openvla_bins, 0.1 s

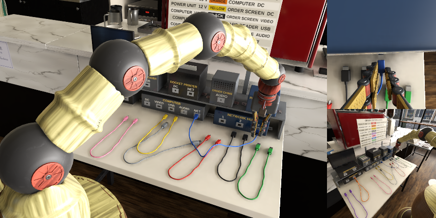R 383 90 1132, 4 76 65, 93 21 -30, 14. Base. Camera 682, 3 -86 -51

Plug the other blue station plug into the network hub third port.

128 127 130 128 128 128 0 128 128 128
